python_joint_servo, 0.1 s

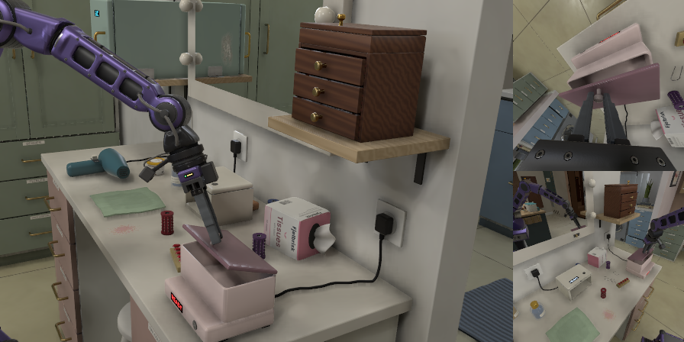R joints -41 42 -10 79 -3 37 -3, 600 359 166, 40 10 -91, -60 78 -18, 17. Torso joints 92. Camera 1233 -295 594, -61 73 -31, 76 65 4
arm.servo_j([-0.720, 0.740, -0.180, 1.372, -0.048, 0.641, -0.052])
arm.gripper.move(0.017)
torso.move(0.092)

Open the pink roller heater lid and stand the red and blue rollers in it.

arm.servo_j([-0.791, 0.758, -0.239, 1.325, -0.115, 0.679, -0.016])
arm.gripper.move(0.012)
